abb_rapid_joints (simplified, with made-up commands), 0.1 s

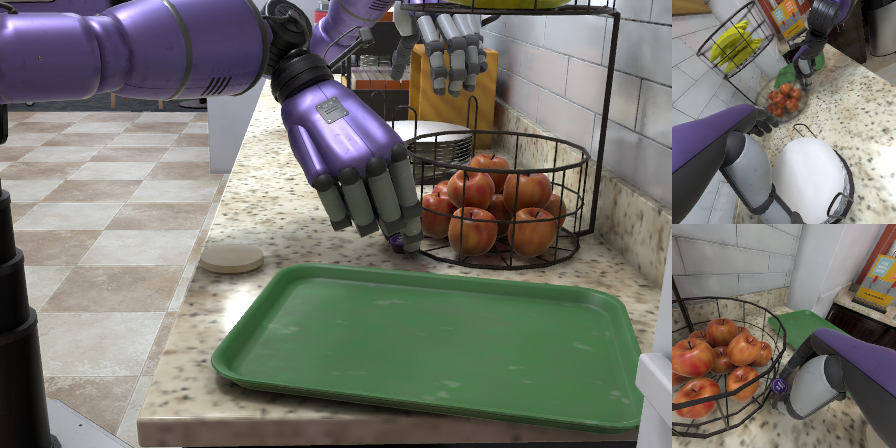R joints 87 -6 -89 80 40 -91 123, 806 239 28, 19 33 -93, 87 -50 0, 17, tips 26 52 218, 27 114 219, 11 77 129, -17 70 115, -37 68 103. L joints 11 64 32 115 90 -98 -16, 559 662 176, 1 -1 -100, -82 57 -2, 168, tips 25 43 201, 37 -206 201, 7 -207 202, -22 -208 196, -49 -203 164. Torso joints 397. Camera 1374 -618 382, -59 74 -32, 78 63 1
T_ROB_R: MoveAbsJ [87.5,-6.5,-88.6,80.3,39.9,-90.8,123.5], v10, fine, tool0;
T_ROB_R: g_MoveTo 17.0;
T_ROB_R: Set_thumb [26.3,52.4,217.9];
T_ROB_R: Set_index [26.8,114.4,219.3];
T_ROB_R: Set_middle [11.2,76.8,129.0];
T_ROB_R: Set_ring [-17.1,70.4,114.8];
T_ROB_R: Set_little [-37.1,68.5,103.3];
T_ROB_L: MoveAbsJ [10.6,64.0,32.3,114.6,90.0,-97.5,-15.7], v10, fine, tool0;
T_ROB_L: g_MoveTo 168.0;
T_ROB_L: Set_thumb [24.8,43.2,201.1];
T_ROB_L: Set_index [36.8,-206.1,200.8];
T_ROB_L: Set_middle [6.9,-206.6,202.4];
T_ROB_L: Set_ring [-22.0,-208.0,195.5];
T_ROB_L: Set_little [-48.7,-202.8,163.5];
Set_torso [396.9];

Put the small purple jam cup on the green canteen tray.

T_ROB_R: MoveAbsJ [88.2,-6.0,-88.7,81.3,40.7,-91.1,123.8], v50, fine, tool0;
T_ROB_R: g_MoveTo 1.4;
T_ROB_R: Set_thumb [26.3,57.4,216.9];
T_ROB_R: Set_index [26.8,110.4,218.3];
T_ROB_R: Set_middle [11.2,75.5,123.5];
T_ROB_R: Set_ring [-17.2,70.4,110.6];
T_ROB_R: Set_little [-36.1,69.5,99.3];
T_ROB_L: MoveAbsJ [10.5,63.9,32.4,114.6,89.9,-97.5,-15.7], v10, fine, tool0;
T_ROB_L: Set_thumb [26.2,43.5,200.8];
T_ROB_L: Set_index [36.8,-206.1,200.7];
T_ROB_L: Set_middle [6.9,-206.3,202.5];
T_ROB_L: Set_ring [-21.9,-207.7,195.9];
T_ROB_L: Set_little [-48.8,-203.9,162.7];
Set_torso [397.9];
